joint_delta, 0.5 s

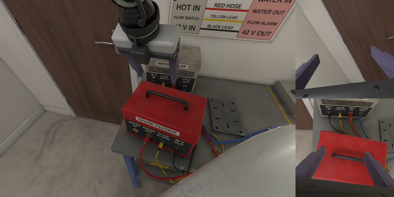R joints 128 36 -105 117 -79 102 124, 416 -222 1122, 24 -37 -90, -78 -63 6, 95. L joints 79 70 -11 137 -108 91 28, 424 291 1395, 98 -13 -15, -17 -93 -31, 128. Torso joints 393. Base. Head -29 46. Camera 140 -39 1363, 61 -34 -72, -48 -87 0

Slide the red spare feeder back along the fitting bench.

R499300508491601432726504 L495502503501500497500500 T501 B500500500
